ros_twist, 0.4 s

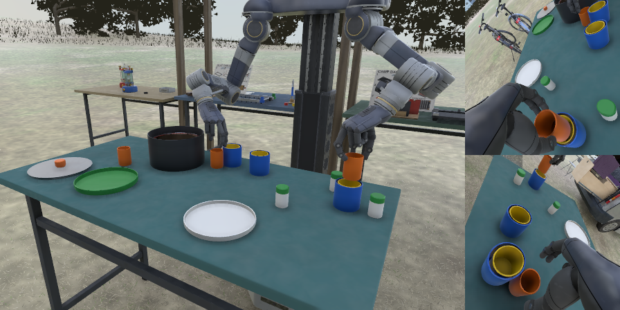R 427 -188 103, 0 0 -100, 47 88 0, 76, tips 15 1 125, 23 92 126, 6 92 125, -10 40 66, -21 39 60. L 498 300 154, 0 0 -100, -53 85 0, 41, tips 15 -16 124, 24 -72 125, 6 -72 125, -10 -43 56, -22 -42 51. Base. Camera 1354 437 426, -81 -49 -32, -52 86 0

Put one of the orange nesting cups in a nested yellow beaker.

right_twist: {linear: {x: -0.001, y: 0.001, z: 0.001}, angular: {x: 0.00, y: 0.00, z: 0.00}}
right_gripper: {position: 0.076}
right_thumb: {thumb_x: 0.000, thumb_y: 0.000, thumb_z: 0.000}
right_index: {index_x: 0.000, index_y: 0.000, index_z: 0.000}
right_middle: {middle_x: 0.000, middle_y: 0.000, middle_z: 0.000}
right_ring: {ring_x: 0.000, ring_y: 0.000, ring_z: 0.000}
right_little: {little_x: 0.000, little_y: 0.000, little_z: 0.000}
left_twist: {linear: {x: 0.003, y: -0.003, z: -0.021}, angular: {x: 0.00, y: 0.00, z: 0.00}}
left_gripper: {position: 0.026}
left_thumb: {thumb_x: 0.000, thumb_y: 0.000, thumb_z: 0.000}
left_index: {index_x: 0.000, index_y: 0.000, index_z: 0.000}
left_middle: {middle_x: 0.000, middle_y: 0.000, middle_z: 0.000}
left_ring: {ring_x: 0.000, ring_y: 0.000, ring_z: 0.000}
left_little: {little_x: 0.000, little_y: 0.000, little_z: 0.000}
cmd_vel: {linear: {x: 0.000, y: 0.000}, angular: {z: 0.000}}
